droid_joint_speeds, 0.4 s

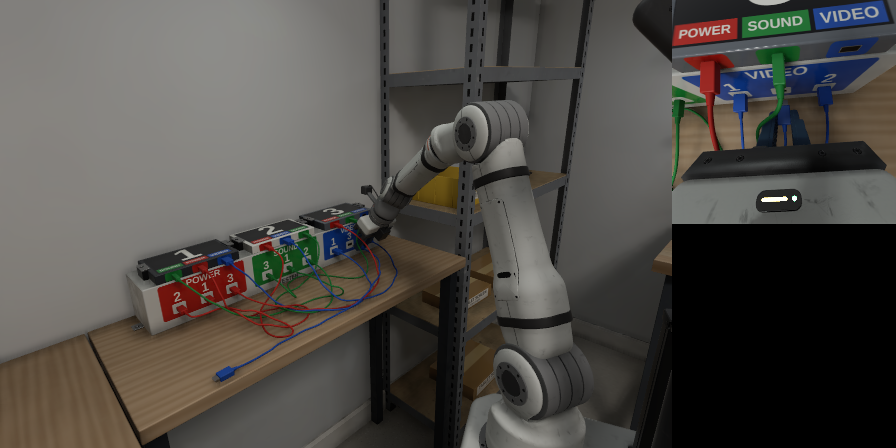R joints 44 18 106 33 25 -48, 540 -386 53, 56 -22 -80, -37 -93 -1, 18. Torso joints 309. Camera 94 611 481, 44 -84 -31, -89 -45 -5

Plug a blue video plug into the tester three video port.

[-0.02, 0.01, -0.01, -0.04, -0.02, 0.04, 1.00, 0.000]
